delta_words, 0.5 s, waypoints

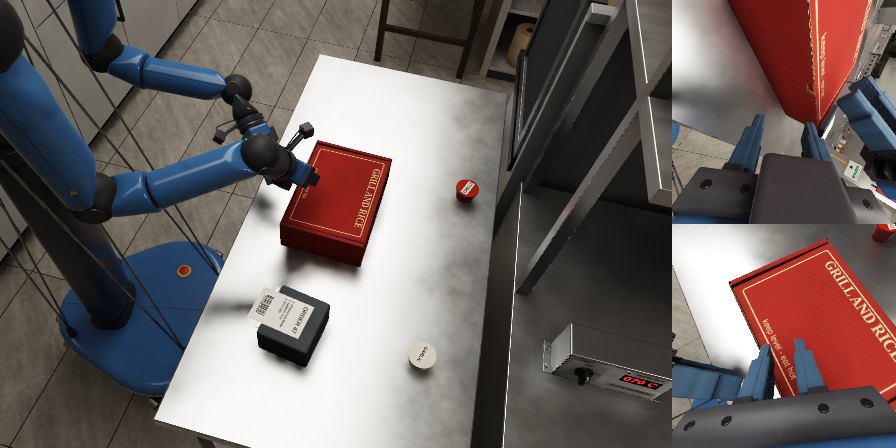R -10 939 817, 41 79 46, 81 -8 -58, 27. L -91 989 853, 43 58 -70, 30 -82 -49, 47. Base. Camera 1067, 5 81 59, 100 -6 0

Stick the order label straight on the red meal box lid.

R left 30 up 40 near 53 tipnear 29 ccw 23 tipright 22 L right 48 up 55 away 6 tipaway 6 cw 13 tipleft 3 close 47 B500500500
